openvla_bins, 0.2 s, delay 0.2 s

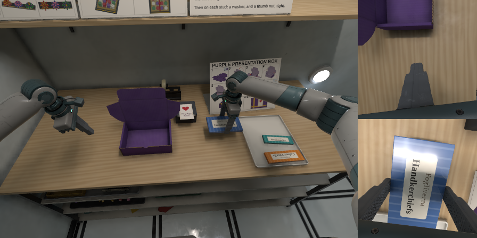R 234 21 877, 0 65 76, -6 -76 65, 98. L -381 54 732, 14 51 85, 21 82 -53, 0. Base. Camera 1576, 0 -65 -76

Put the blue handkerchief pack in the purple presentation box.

91 131 121 128 128 128 188 128 128 128 128 128 128 0 128 128 128
